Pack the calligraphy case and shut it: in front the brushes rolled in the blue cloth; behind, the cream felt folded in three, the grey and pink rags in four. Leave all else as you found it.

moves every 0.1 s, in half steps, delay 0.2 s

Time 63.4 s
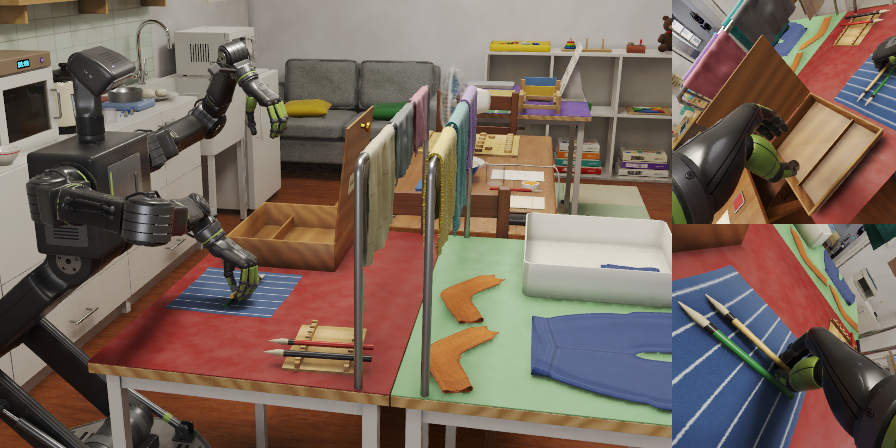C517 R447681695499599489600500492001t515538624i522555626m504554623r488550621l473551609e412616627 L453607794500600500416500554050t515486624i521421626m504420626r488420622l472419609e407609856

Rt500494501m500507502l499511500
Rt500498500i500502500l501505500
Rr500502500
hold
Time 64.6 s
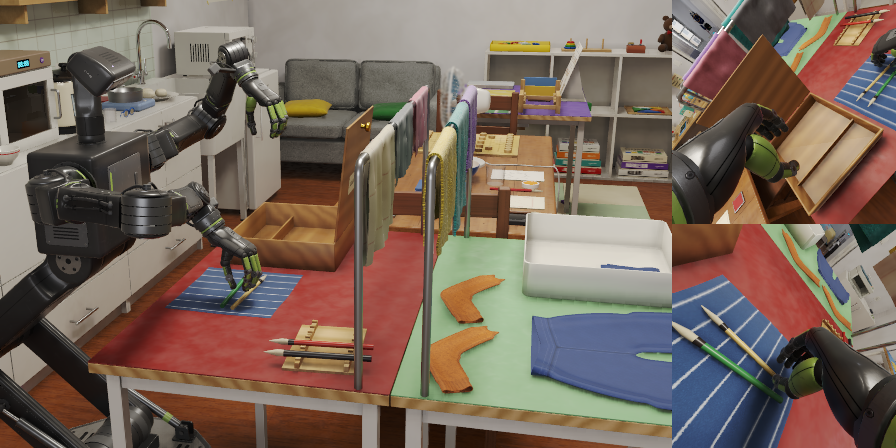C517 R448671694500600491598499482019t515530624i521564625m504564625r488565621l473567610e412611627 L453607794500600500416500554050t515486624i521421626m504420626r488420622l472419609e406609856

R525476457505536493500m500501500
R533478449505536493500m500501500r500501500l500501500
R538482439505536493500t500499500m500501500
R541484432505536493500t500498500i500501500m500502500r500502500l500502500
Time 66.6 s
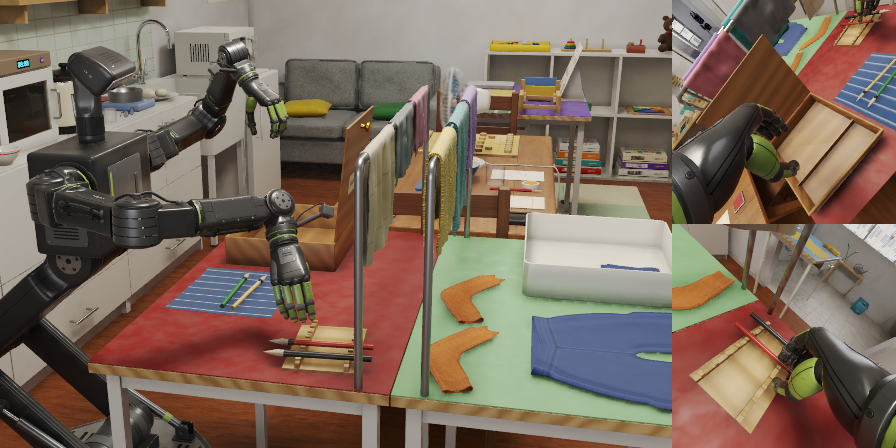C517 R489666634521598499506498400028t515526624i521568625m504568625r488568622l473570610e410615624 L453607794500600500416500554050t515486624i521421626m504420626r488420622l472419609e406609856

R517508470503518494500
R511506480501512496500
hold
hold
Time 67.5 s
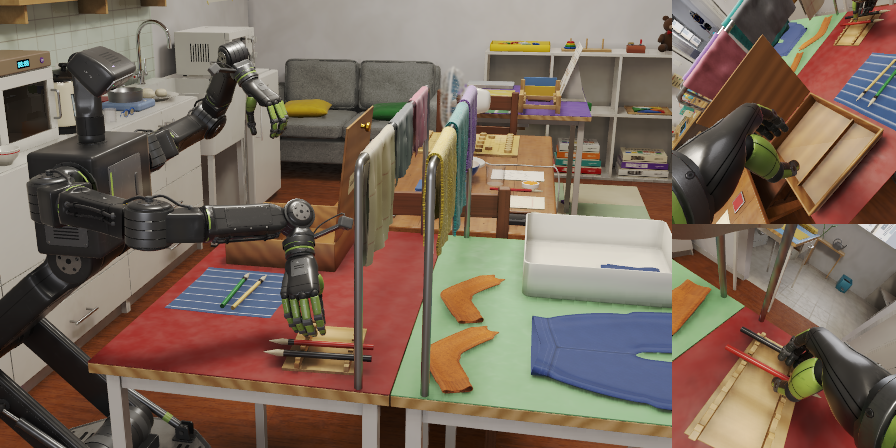C517 R494669627524597497490499400028t515526624i521569625m504568625r488568622l473570610e413618628 L453607794500600500416500554050t515486624i521421626m504420626r488420622l472419609e406609856

R505520497500494502500t500501500r500499500l500499500
R505524497500494502500t500503500i500499500
R505524497502494502500t500499500i500499500m500499500
R507520497502494502500t500503500
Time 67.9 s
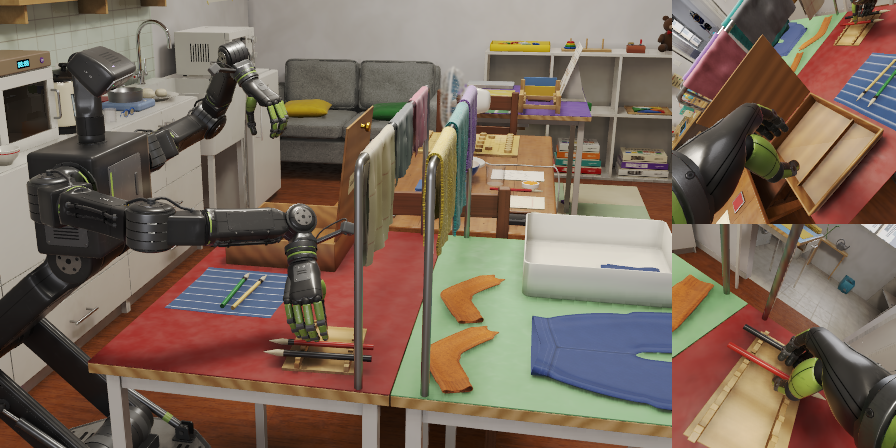C517 R495674627522597498494500400024t515528624i521567625m504567625r488568622l473570610e413620628 L453607794500600500416500554050t515486624i521421626m504420626r488420622l472419609e406609856

R505516497500496502500t501507498i500497499m500498499
R502512498t500499500i500499500m501500500
R500508498500498500500i500500501m500500501
Ri500501501m500501501
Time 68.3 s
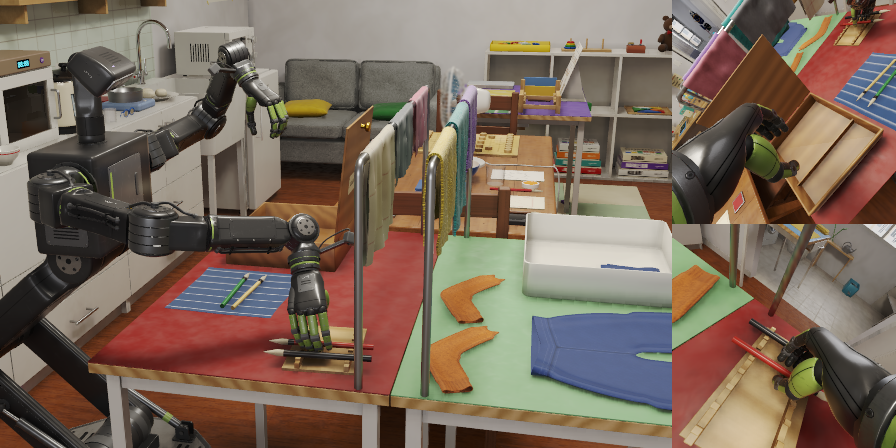C517 R497677626521598499497500400019t516532623i521565625m504566625r488568622l473569610e414621630 L453607794500600500416500554050t515486624i521421626m504420626r488420622l472419609e406609856

hold
hold
Rt500504501i500494500m500494500r500495500l500495500
hold
Rt500504500i500494499m500494499r500495500l500494500
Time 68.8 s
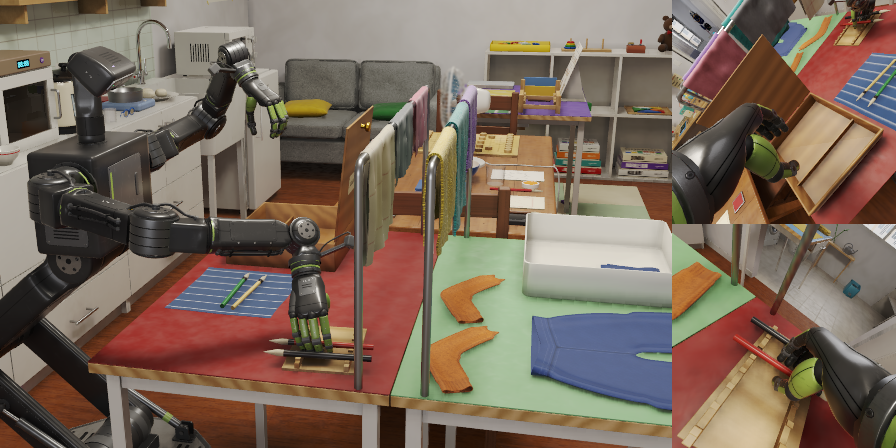C517 R497678626521598499498500400022t515528624i521565626m504566626r488566622l473568610e414622629 L453607794500600500416500554050t515486624i521421626m504420626r488420622l472419609e406609856

Rt500506500i500494500m500494500r500495500l500494500
Rt500506500i500495500m500494500r500495500l500499500
Rt500505500i500495500m500495500r500495500
Rt500500499i500499499m500494499r500495500
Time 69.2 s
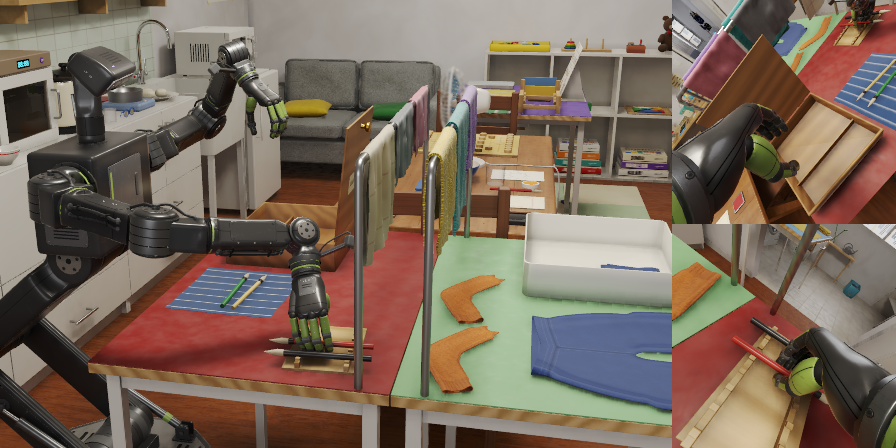C517 R497678626521598499498500400009t515534625i521558626m504557626r488559622l472562610e414622629 L453607794500600500416500554050t515486624i521421626m504420626r488420622l472419609e406609856

Rt500505498i499496498m500499499r500492500l500498499
Rt501511497i499494498m500499499l500498499
Rt501516495i499492498m500499499
Rt501516495i500491497m500497498
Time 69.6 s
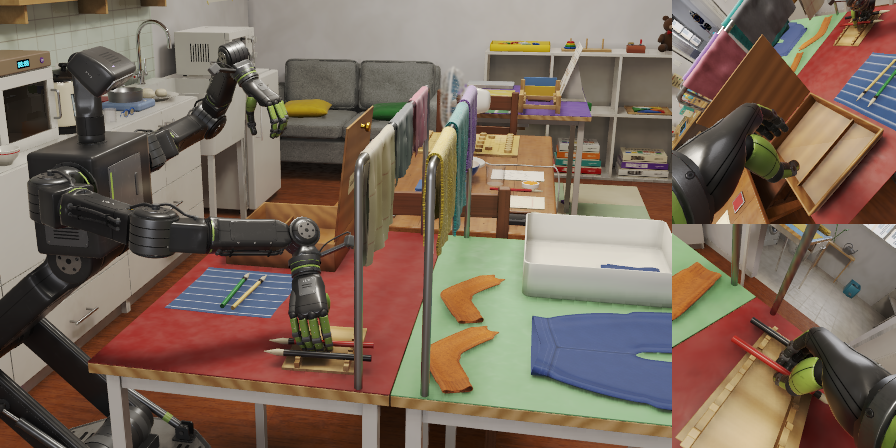C517 R497678626521598499498500400003t515537624i521556625m504554625r488551622l473562609e414622629 L453607794500600500416500554050t515486624i521421626m504420626r488420622l472419609e406609856

hold
hold
R500494500m500499500
R500490500500500502500
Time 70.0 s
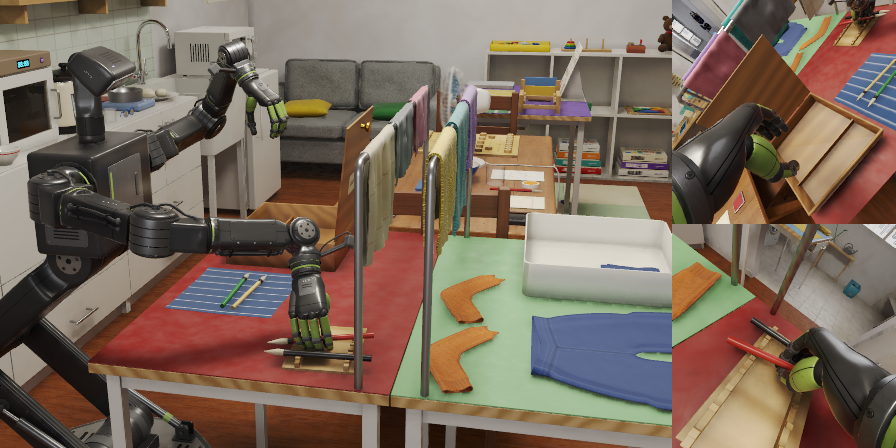C517 R497678626521598499498500400000t515544622i521553624m504552623r488550622l473562609e414622629 L453607794500600500416500554050t515486624i521421626m504420626r488420622l472419609e406609856

R500486500
R498482498502500502500
R496480499502500502500i499494498r500499500
R496480499500500502500
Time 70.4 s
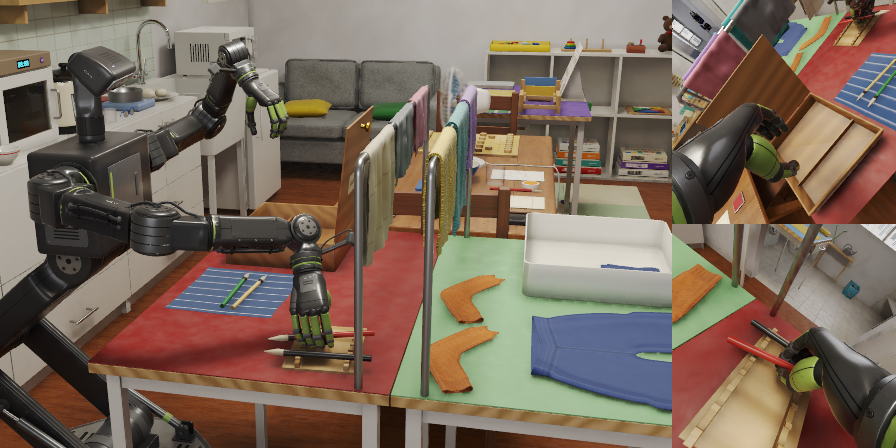C517 R497676626520598500498500400000t515544622i521553624m504552624r488550622l473562609e415620630 L453607794500600500416500554050t515486624i521421626m504420626r488420622l472419609e406609856

R496480499500500502500
R494482499
R494488499500500502500m500499500
R494494499
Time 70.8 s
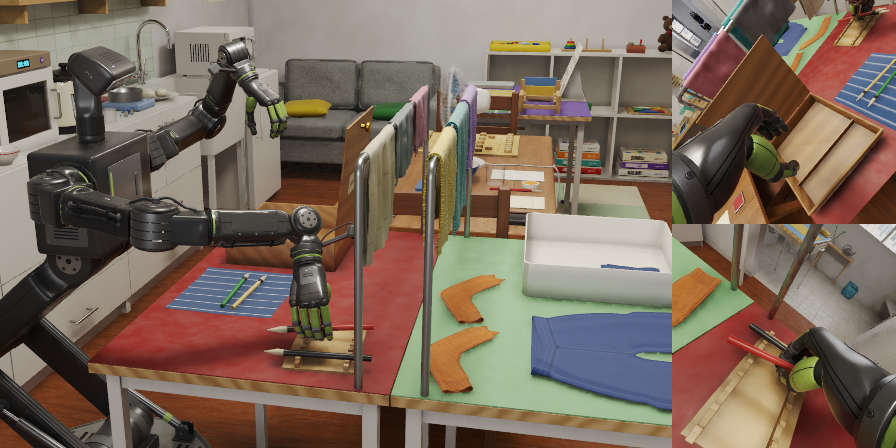C517 R497672626518598500498500400000t515544622i521553625m504552624r488549622l473562609e415618630 L453607794500600500416500554050t515486624i521421626m504420626r488420622l472419609e406609856

R496496499
hold
hold
R498498500
hold
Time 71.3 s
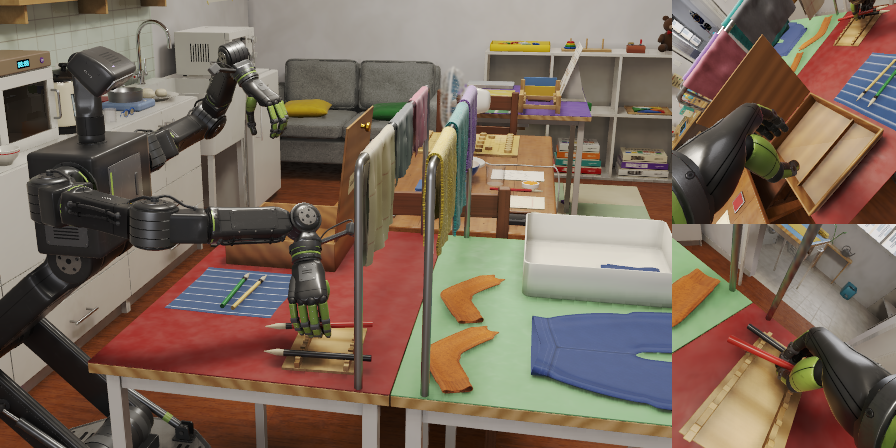C517 R496671626517598500498500400000t515544622i521553625m504552624r488549622l473562609e415618630 L453607794500600500416500554050t515486624i521421626m504420626r488420622l472419609e406609856

hold
Rt502513494i499490496m501497498
Rt502515493
hold
Ri499489496m500497499
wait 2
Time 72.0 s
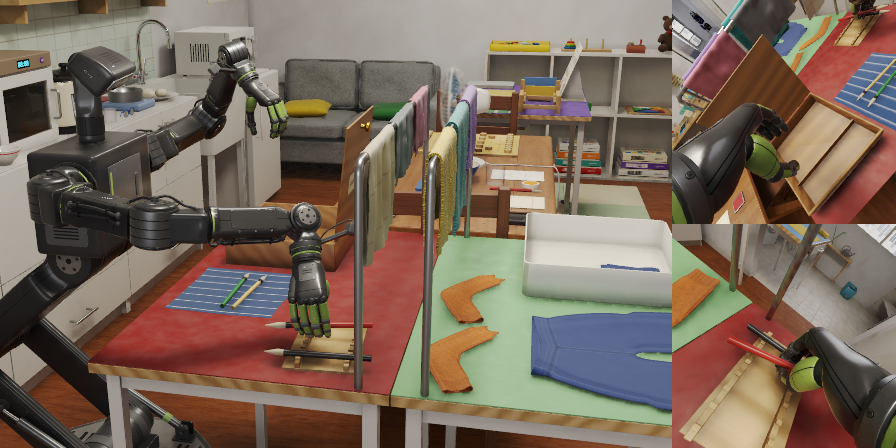C517 R496671626517598500498500400000t515545621i521554625m505551624r488549622l473562609e415618630 L453607794500600500416500554050t515486624i521421626m504420626r488420622l472419609e406609856

R489496506500496500500
R481496515500492500500t503515494
R472494522500488500500
R465492529502484502500
